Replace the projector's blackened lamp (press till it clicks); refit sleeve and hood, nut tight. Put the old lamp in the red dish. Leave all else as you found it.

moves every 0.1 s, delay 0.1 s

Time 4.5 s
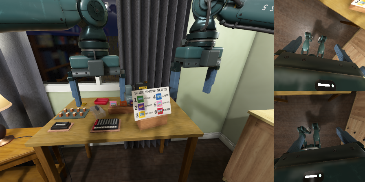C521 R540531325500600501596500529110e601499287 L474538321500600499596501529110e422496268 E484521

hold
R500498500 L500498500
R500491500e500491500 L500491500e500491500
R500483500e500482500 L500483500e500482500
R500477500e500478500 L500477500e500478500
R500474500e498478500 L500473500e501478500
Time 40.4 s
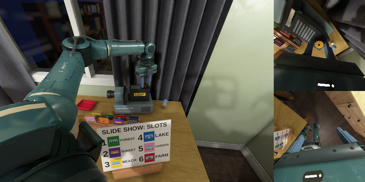C534 R604526247500600501575500434110e604494176 L513585385500600500593500537035e449525345 E541534

L500500500500550500500
L500500500501550500500
L500500500501551500500
L500500500500551501500e500501500
L500500500500551501500
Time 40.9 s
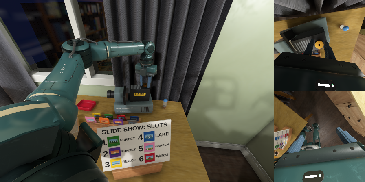C534 R604525247500600501575500434110e604494176 L513585385500600500585500447035e449527345 E541534

L500500500500551500500
L499501500500551500500e499502500
L500500500500551500500
L501499500501551500500
L500500500501550500500e500501501
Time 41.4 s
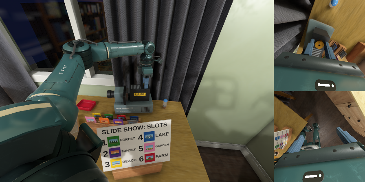C534 R604525247500600501575500434110e604494176 L513585385500600500506500400035e449528345 E541534

L500500500500549500500
L500500500500543501500
L500501500500533501482
L500500500500520500500
L500500500500510500500
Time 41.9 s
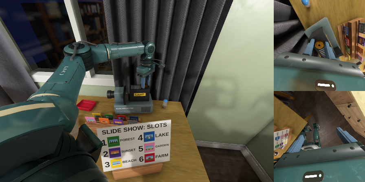C534 R604526247501600501575500434110e604494176 L513585385500600500431500428029e449530345 E541534

L500500500500504500500
hold
hold
L500500500500486500500e500496499
L500500500500471500500
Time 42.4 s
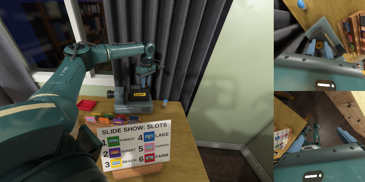C534 R604526247500600501575500434110e604494176 L513585385500600500425499434025e449530345 E541534

L500500500500458500500
L500500500500450499500
L500500500500446499500e499496499
L500500500500444500500
L500500500500444500500
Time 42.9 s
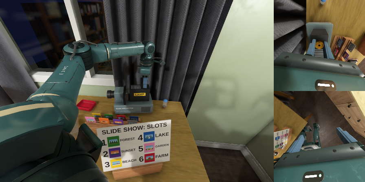C534 R604526247500600501575500434110e604494176 L513585385500600500493500400025e449528345 E541534

L500500500500445499500e499496499
L500499500500445499500
L500499500500445500500
L500498499500445499500e499496499
L500497499500444499500
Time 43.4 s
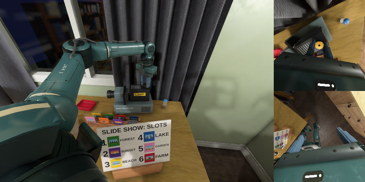C534 R604526247501600501575500434110e604494176 L513585386499600500582501442025e449527345 E541534

L500496499500444499500
L501496499500445499500e501495499
L501496499500445499500e502493499
L501496499500445499500e501494499
L501496499500445499500e500495499
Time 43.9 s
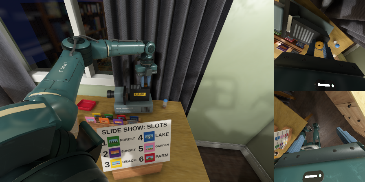C534 R604525247500600500575500434110e604494175 L512585385499600500591501541025e450524344 E541534

L501498500500444499500e500497499
L501500500500444499500
L501499500500446499500e501496499
L501498500500454500500
L501498500500465500500
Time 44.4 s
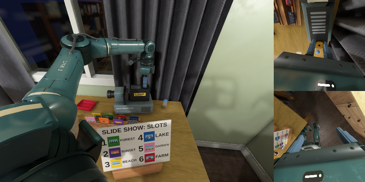C534 R604526247501600501575500434110e604494176 L512584385500600500512500599025e450522344 E541534

L501499500500480499500
L501500500500493499500
hold
hold
L500496500
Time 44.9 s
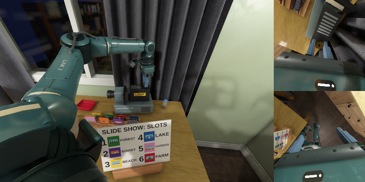C534 R604525247501600501575500434110e604494176 L512584386500600500478500598025e450522344 E541534

L500491500
L500484500
L499481500
L499482500e502491498
L500486500
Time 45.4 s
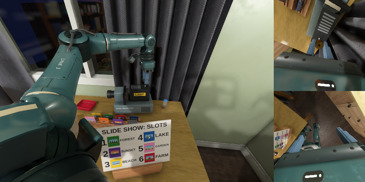C534 R604526247501600501575500434110e604494176 L512578385500600500479500598025e450520343 E541534

L500493499
hold
L500500500
hold
L501500500500501500500
L505504497500506500500
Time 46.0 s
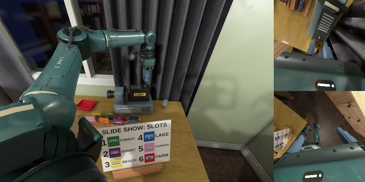C534 R604526247501600501575500434110e604494176 L512574385500600500479500598025e450518343 E541534

L510507493500514500500
L517512489500523500500
L522515486500529500500
L525518483500533500500e515503502
L526518482500535500500
